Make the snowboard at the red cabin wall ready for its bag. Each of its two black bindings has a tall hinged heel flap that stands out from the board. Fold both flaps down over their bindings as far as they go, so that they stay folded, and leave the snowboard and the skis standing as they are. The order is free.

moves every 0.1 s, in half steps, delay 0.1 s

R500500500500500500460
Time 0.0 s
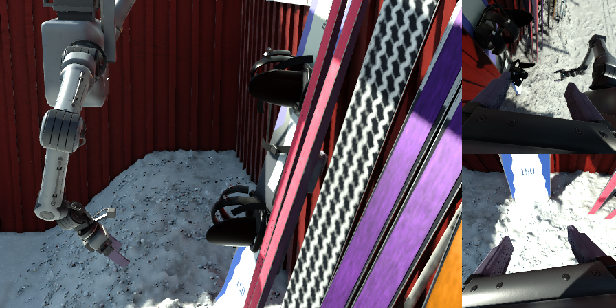C516 R422702658561572533538509408094e396589600 L470496746516575436404495471094e412489835

R512498496500500500460
R530496493498498501460
R552494486497496500500
R569492482497494500500
R580488481496492501460
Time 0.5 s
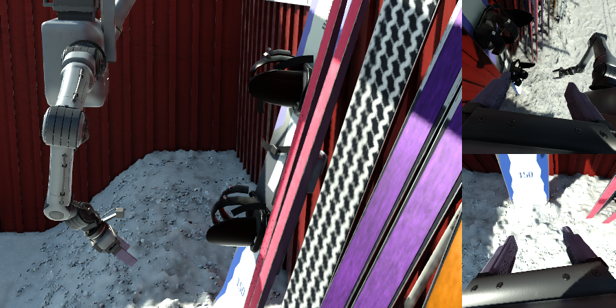C516 R432701655560573533541508409064e399585599 L470496746516575436404495471094e412489835

R591486478496492501460
R595486477496492501460
R596486479496490501460
R597484480496490501460
R597482483496492501460
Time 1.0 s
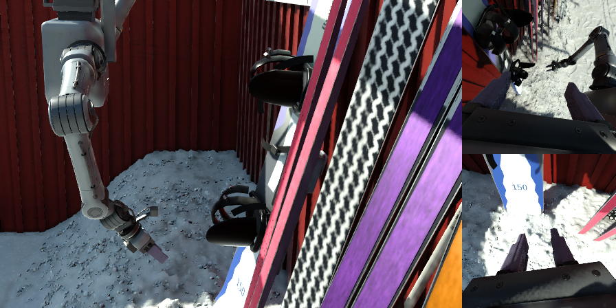C516 R459697649557574535549504413026e404577597 L470496746516575436404495471094e412489835

R598482485496492501500
R596480489496492501500
R596478491496494501500
R596474496496494501500
R588472502498494501500
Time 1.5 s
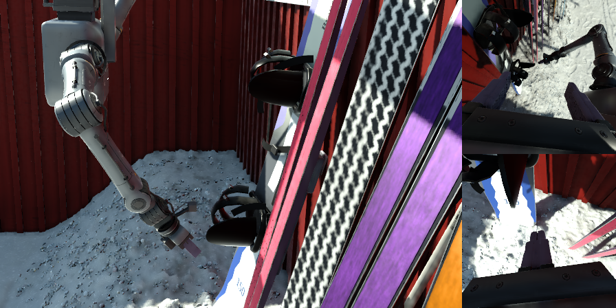C516 R485691646554576536554501416000e409577598 L470496746516575436404495471094e412489834

R573472508498496501500
R554476512
R538480514
R521488512500498500500
R508496504
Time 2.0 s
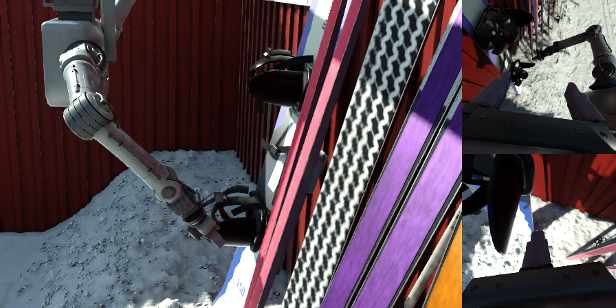C516 R499685649553577536556500417000e414579600 L470496746516575436404495471094e412489834

hold
hold
R497500502
R490500517
R484498532
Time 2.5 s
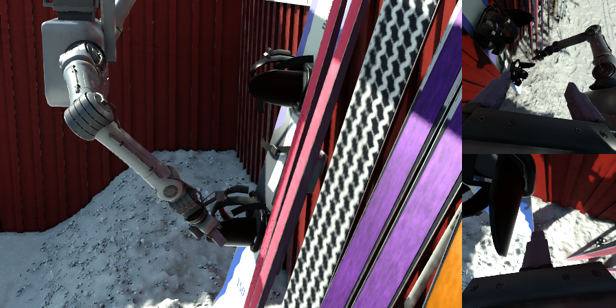C516 R499685651553577537557500418000e414579600 L470496746516575436404495471094e412489835

R478496544
R474494549
R473490555
R472488560500500500500
R476490565
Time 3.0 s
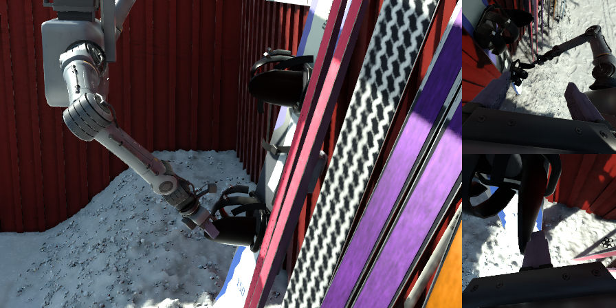C516 R492683664553577536556500417000e413580600 L470496746516575436404495471094e412489834

R483490567e513512508
R490490570
R497492567
R501494559
R504496549
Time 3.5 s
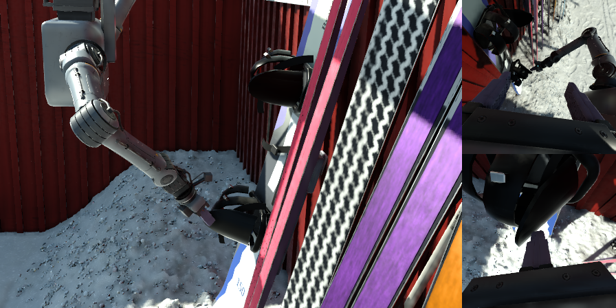C516 R490681682553577536556500417000e417585603 L470496746516575436404495471094e412489835

R507498540
R508498531
R507500520
R505500514
hold
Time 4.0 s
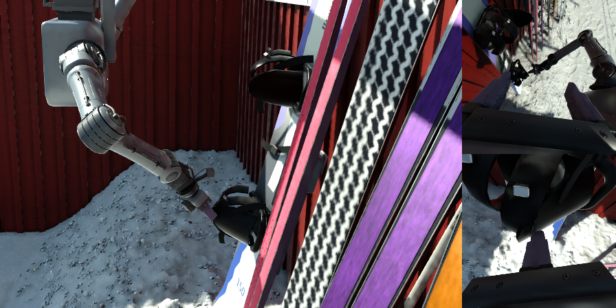C516 R491680688553577536556500417000e420589606 L470496746516575436404495471094e412489835

hold
R497494492
R490484473
R488472447502500499500
R490462430
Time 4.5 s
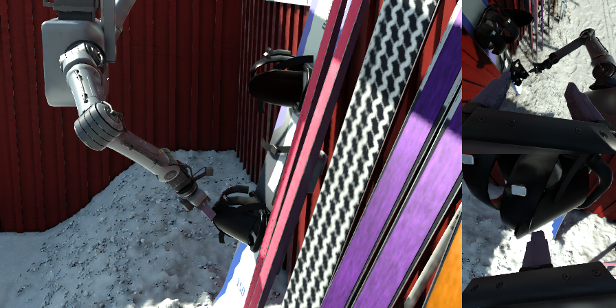C516 R489677683553576537556500417000e417583602 L470496746516575436404495471094e412489835

R499448421500500497500
R506436421
R513428423502500499500
R518426430503500498500
R522424432
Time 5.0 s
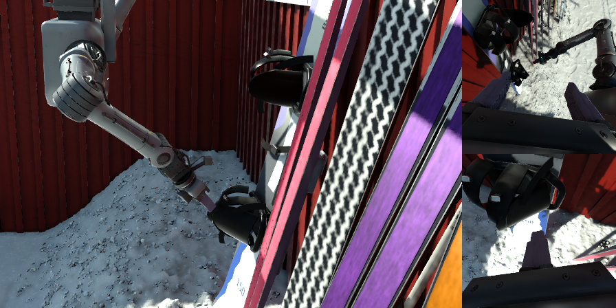C516 R491659662555575537556500417000e406563596 L470496746516575436404495471094e412489835

R524420435502500499500
R528416440500500497500
R530416443500500497500
R532416446502500499500e473470500
R533414451502500499500e476478501
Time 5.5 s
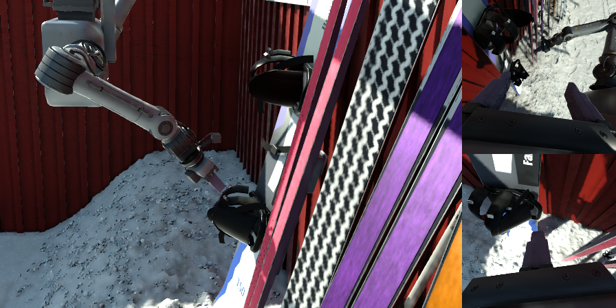C516 R499636645556574538556500417000e397549595 L470496746516575436404495471094e412489835

R535412457503500498500e480482500
R536410458
R537410463500500497500
R539408466500500497500
R540406470
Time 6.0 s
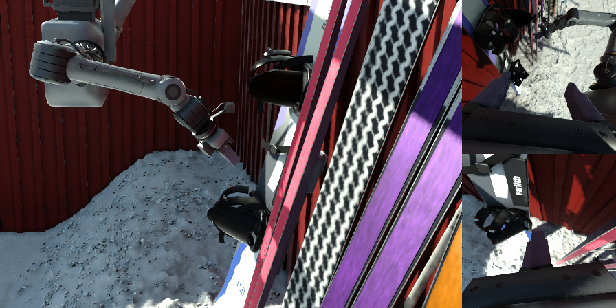C516 R509611634558572539556500417000e395546595 L470496746516575436404495471094e412489835

R539406476502500499500
R540406483502502496500
R543404488
R544404495502500499500
R541408505502500499500
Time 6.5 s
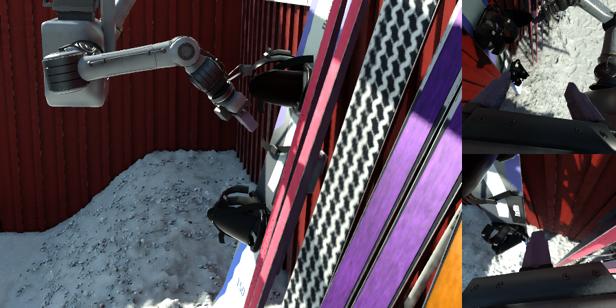C516 R520584629560570540556500417000e407555596 L470496746516575436404495471094e412489835

R536420515e591542525
R531434525499500498500e572510524
R523450525e549494519
R514472522500500500500e528492511
R508486514e515494506
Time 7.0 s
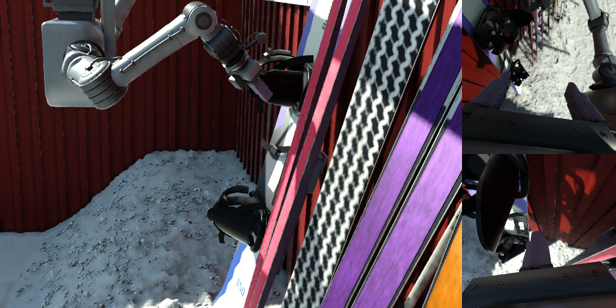C516 R527568635561569540555500417000e424559601 L470496746516575436404495471094e412489834

hold
hold
hold
R492498516
R482494533e481492491
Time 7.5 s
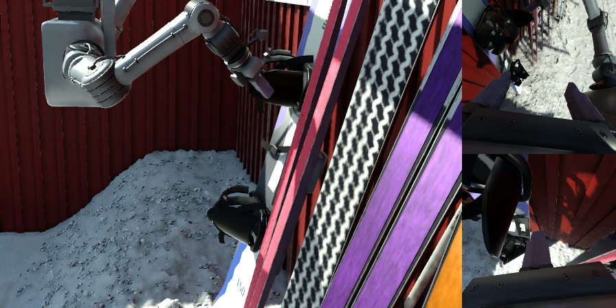C516 R527567637561569540555500417000e424558601 L470496746516575436404495471094e412489835

R476492545e477486489
R472490553e482488493
R470488560
R472486563
R476488568
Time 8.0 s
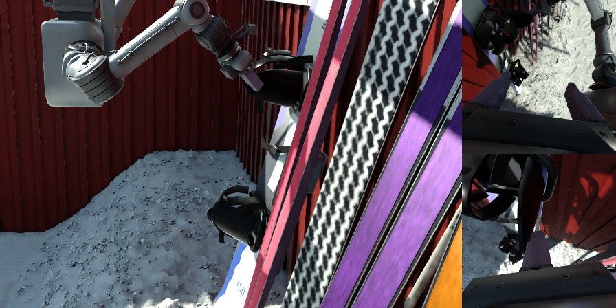C516 R519564651561569540555500417000e421556600 L470496746516575436404495471094e412489835

R480488570e512492506
R488490571e519484509
R496490568e527484513
R502492563e528482514
R505494554e524482512
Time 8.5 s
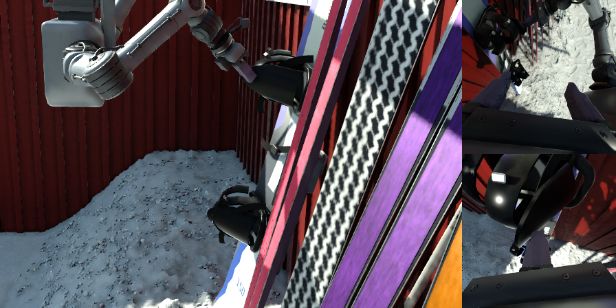C516 R517562670561569540555500417000e427552603 L470496746516575436404495471094e412489834

R507496542e520486510
R508500531
R507500522
R504500512
hold
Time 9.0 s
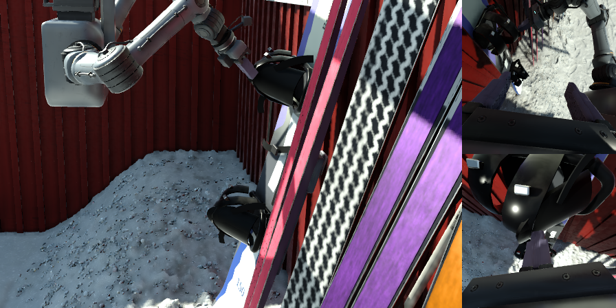C516 R518561676561569539555500416000e432550605 L470496746516575436404495471094e412489834

R504502509
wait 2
R496502491
R486502468502498499540
R476504441500500500540
R471506424500500500540
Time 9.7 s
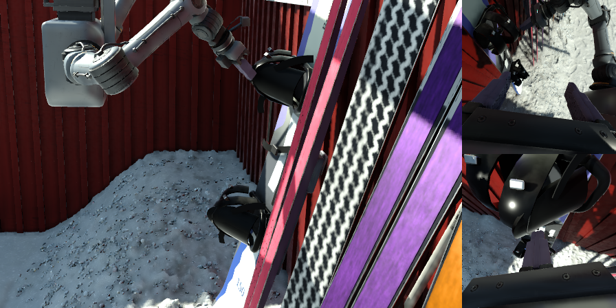C516 R516562670561569540555500417000e426551602 L470496746516575436404495471094e412489835

R469510414500500500540
R467512408500500500540
R467514408500500500540
R471514410500500500540
R475514419500500500540
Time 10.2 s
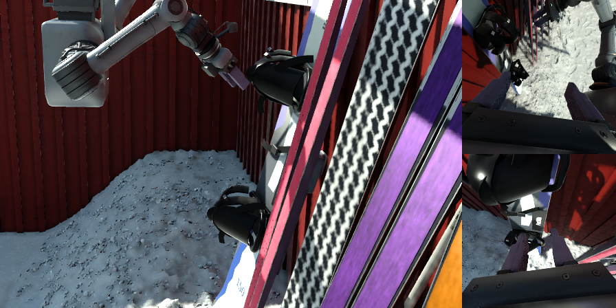C516 R507565645561568540555500417054e405554595 L470496746516575436404495471094e412489835

R479514431501500502540
R485512449
R491508464e485506496
R496504481e494506499
Re498504497
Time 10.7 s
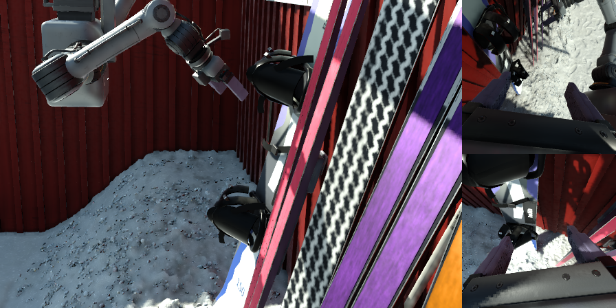C516 R503567633561568541555500417094e397555594 L470496746516575436404495471094e412489835

hold
hold
R500500500
hold
hold
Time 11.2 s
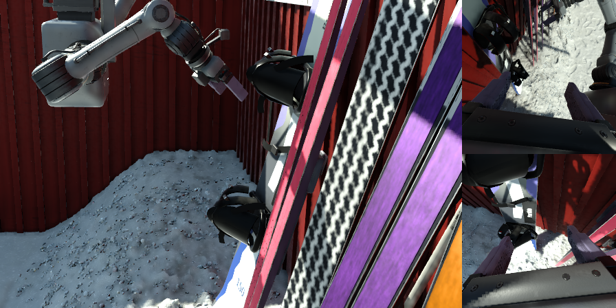C516 R503568633560569540555500417094e397555594 L470496746516575436404495471094e412489834

hold
hold
hold
hold
hold
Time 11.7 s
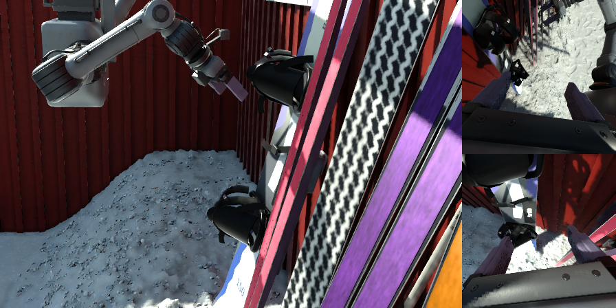C516 R503568633560569540555500417094e397555594 L470496746516575436404495471094e412489834

done
